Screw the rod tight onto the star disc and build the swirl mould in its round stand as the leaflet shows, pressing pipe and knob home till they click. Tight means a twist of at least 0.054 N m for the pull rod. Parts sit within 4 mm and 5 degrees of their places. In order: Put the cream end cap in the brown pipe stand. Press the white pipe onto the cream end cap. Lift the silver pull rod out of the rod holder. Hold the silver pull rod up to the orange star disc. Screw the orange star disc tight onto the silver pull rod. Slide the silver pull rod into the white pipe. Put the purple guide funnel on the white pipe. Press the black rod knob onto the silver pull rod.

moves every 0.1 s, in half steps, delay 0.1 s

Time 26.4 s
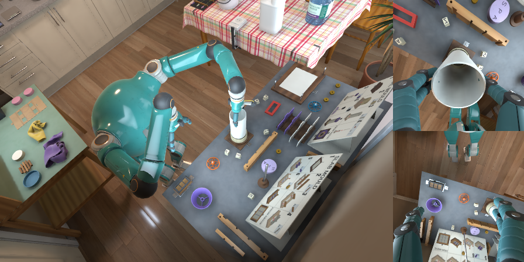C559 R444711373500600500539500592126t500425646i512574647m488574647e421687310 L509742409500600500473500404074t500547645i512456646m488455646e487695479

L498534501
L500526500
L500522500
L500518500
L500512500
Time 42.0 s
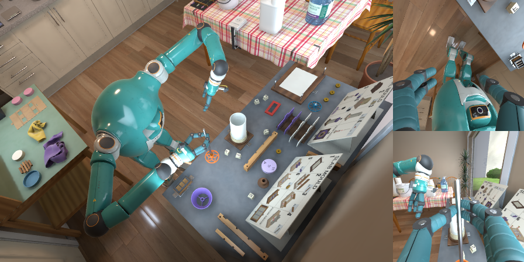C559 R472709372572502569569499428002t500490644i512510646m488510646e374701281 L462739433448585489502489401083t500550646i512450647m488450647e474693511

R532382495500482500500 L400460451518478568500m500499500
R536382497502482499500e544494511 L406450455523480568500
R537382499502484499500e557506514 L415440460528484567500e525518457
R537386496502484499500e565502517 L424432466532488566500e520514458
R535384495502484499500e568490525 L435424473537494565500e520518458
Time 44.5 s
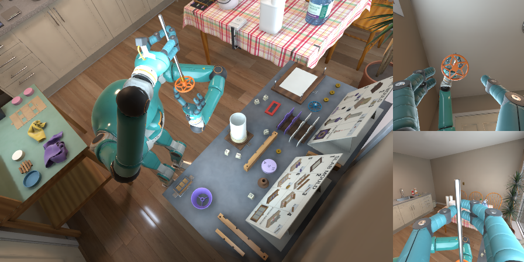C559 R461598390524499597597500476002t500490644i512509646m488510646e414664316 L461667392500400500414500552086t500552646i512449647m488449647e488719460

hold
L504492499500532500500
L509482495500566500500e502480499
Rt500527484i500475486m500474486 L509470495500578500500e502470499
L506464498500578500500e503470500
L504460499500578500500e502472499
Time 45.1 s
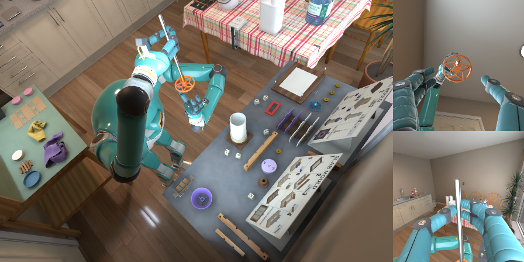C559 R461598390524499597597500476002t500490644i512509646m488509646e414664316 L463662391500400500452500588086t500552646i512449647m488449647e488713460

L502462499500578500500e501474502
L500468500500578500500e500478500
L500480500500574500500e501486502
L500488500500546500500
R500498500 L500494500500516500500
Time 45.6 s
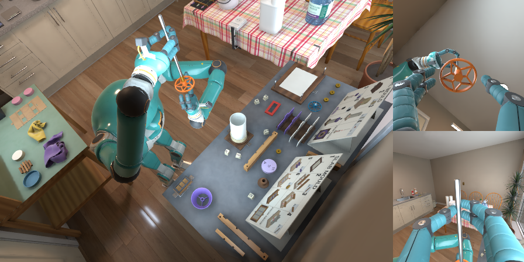C559 R461598390524499597597500476002t500490644i512509646m488509646e414664316 L463654391500400501514501599086t500552646i512449647m488449647e488709460

hold
hold
Lt500495500i500504500m500504500
L500502500t500494500i500505500m500505500
Lt500495500i500505500m500505500
Li500505500m500505500
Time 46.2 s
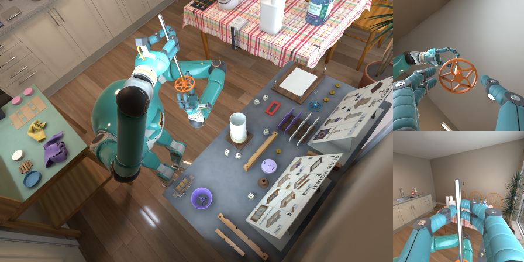C559 R461598390524499597597500476002t500490644i512509646m488509646e414664317 L463654391500400501515501599078t500548646i512452647m488453647e488709460

Li500505500m500505500
Lt500499500i500505500m500505500
Lt500498500i500505500m500505500
Lt500497500i500505500m500505500
Lt500497500i500505500m500505500
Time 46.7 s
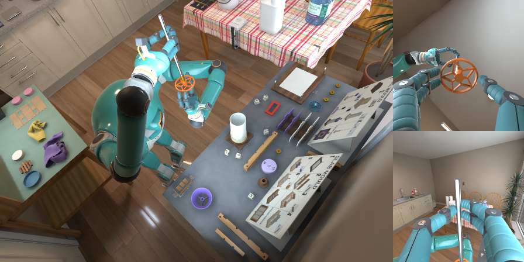C559 R461598390524499597597500476002t500490644i512509646m488509646e414664317 L463654391500400501515501599069t500545646i512459647m488460647e488709460

Lt500501500i500501500m500505500
L500500500500492500500t500499500m500501500
L500500500500454500500m500499500
L500500500500414500500e500500503
L500500500500394500500
L500498500500392500500e500498500
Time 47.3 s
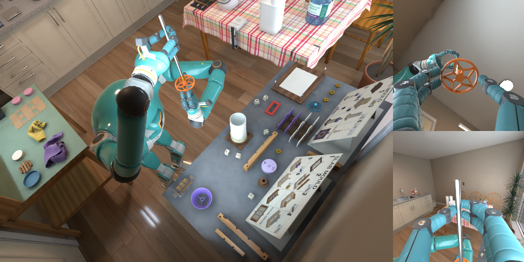C559 R461598390524499597597500476002t500490644i512509646m488509646e414663316 L463654391500400500472501596069t500546646i512460647m488460647e488709460

L500500500500390500500m500501500
L498498501500390500500e501498502
L500500500500390500500
L500500500500390500500e500498500
L500500500500390500500
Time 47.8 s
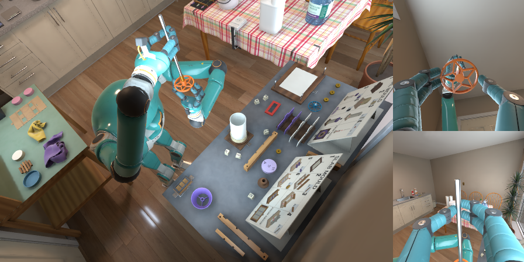C559 R461598390524500597597500476002t500490644i512509646m488509646e414664317 L463655391500400500401500516069t500546646i512459647m488460647e488710461

L500498500500390500500e500498500
L500500500500390500500
L500498500500390500500e500500500
L500500500500390500500
L500500500500390500500e500498500
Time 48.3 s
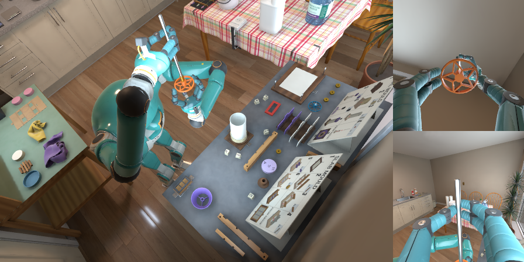C559 R461598390524499597597500476002t500490644i512509646m488509646e414663317 L463654391500400500428500431069t500546646i512459647m488460647e488710461

L500500500500390500500
L500498500500390500500e500498500
L500500500500390500500
L500500500500390500500e500500500
L500500500500390500500
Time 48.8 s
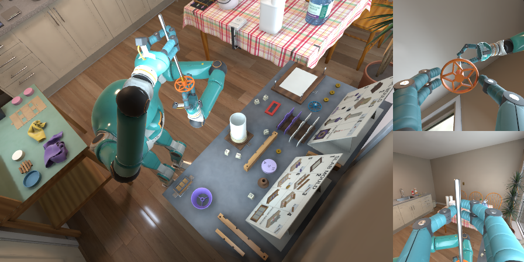C559 R461598390524500597597500476002t500490644i512509646m488509646e414664317 L463654391500400500531500405069t500546646i512459647m488460647e488711461

L500498500500392500500e500500500
L500500500500392500500
L500500500500390500500e500500500
L500500500500390500500
L500498500500390500500e501498502
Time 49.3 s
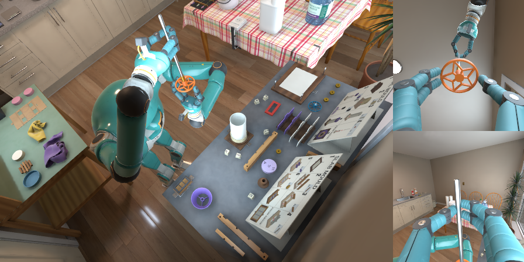C559 R461598390524500597597500476002t500490644i512509646m488509646e414663317 L463654391500400500594500467069t500546646i512459647m488460647e488711461

L500500500500390500500
L498498501500390500500e500500503
L500500500500390500500
L500500500500396500500e500500500
L500502500500428500500
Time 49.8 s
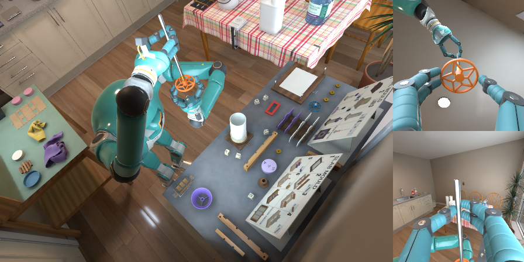C559 R461598390524499597597500476002t500490644i512509646m488509646e414664316 L463654391500400500577500563069t500546646i512459647m488460647e488712461

L499498498500464500500
L496498498500482500500e499532498
L497500500500486500500e493574498
L489500496499490498500e476626483
L488496497498488497500e446676464
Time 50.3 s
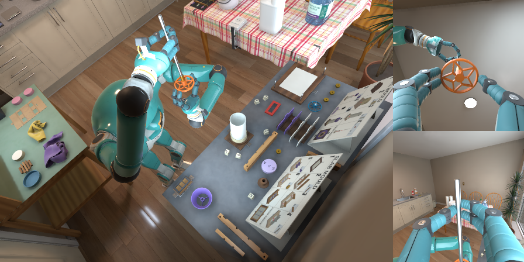C559 R461598390524499597597500476002t500490644i512509646m488509646e414663317 L462654391500400500555500584069t500546646i512459647m488460647e486727459

L508500504500480500500e427676463
L521504507502476503500i500501500e444610478
L511502504501480502500e470550488
L498500501500484500500e471536482
L499500498500484500500e463544476
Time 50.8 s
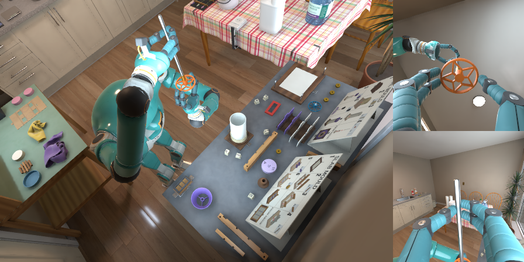C559 R461598390524500597597500476002t500490644i512509646m488509646e414663317 L463654391500400500539500592069t500546646i512459647m488460647e473755451

L502500499500484500500e462542474
L503502500500484500500e464536477
L501500502500488500500
hold
hold
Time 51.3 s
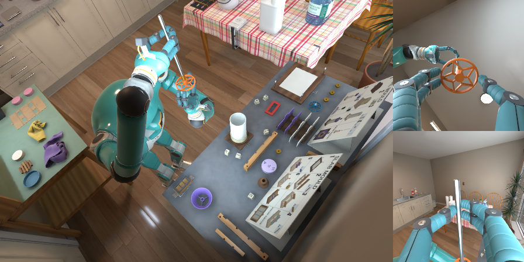C559 R461598390524499597597500476002t500490644i512509646m488509646e414664317 L463654391500400500528500596069t500546646i512459647m488460647e466762447

hold
L500500500500502500500t500499500e492508496
L501500502t500501500i500499500m500499500e488510494
L501500502500502500500t500502500i500498500m500498500e488510494
L501500502500510500500t500503500i500497500m500497500e489508493
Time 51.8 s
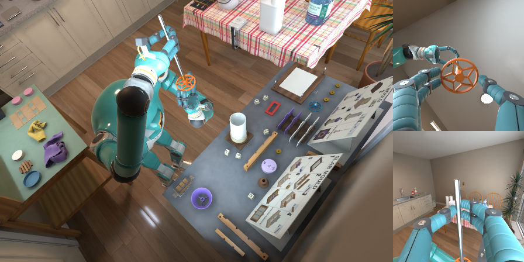C559 R461598390524499597597500476002t500490645i512509646m488509646e414663316 L463654391500400500530500595071t500547646i512458647m488459647e464764446

L500500500500548500500t500504500i500495500m500495500e496504498
L500500500500588500500i500494500m500493500
L500500500500606500500t500501500i500495500
L500500500500610500500e537468524
L500500500500610500500
